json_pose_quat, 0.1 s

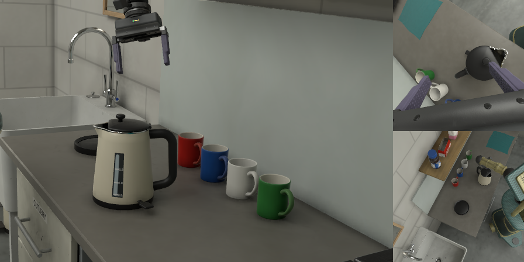R 513 225 354, 28 -40 -87, -96 -12 -25, 110. Camera 980 -1091 561, -23 94 -26, 97 25 6
{"arm": {"position": [0.513, 0.225, 0.354], "rotation": [0.052, 0.707, -0.660, 0.249], "gripper": 0.110}}

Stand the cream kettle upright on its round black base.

{"arm": {"position": [0.529, 0.214, 0.342], "rotation": [0.071, 0.658, -0.730, 0.168]}}
